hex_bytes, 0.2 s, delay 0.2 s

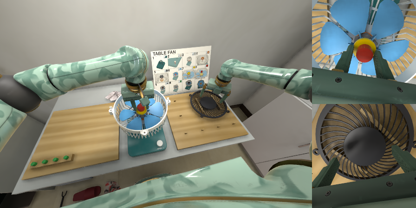R 345 492 427, 0 100 0, 90 0 -43, 110. L -65 369 267, 0 100 0, -99 0 -16, 42. Base. Camera 1366, 0 79 61, 100 0 0

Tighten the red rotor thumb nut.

8008008008008008000068028007F88028002489DC800800800
